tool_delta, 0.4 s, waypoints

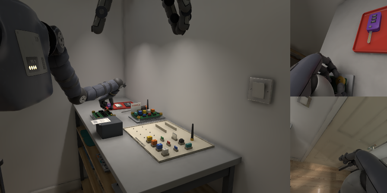R -9 -39 303, 0 100 0, 100 0 6, 96, tips 15 -12 123, 21 106 124, 4 106 125, -13 107 122, -28 104 102. L -262 383 1302, 0 100 0, 89 0 -45, 7, tips 20 -31 107, 18 -61 109, 6 -45 64, -10 -42 58, -22 -42 52. Base. Camera 414, 0 21 98, 100 0 0

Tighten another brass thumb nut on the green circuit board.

R501500500 L502498501500500532493t500476485i505524481m500500499r500500500l500500500 B500500500
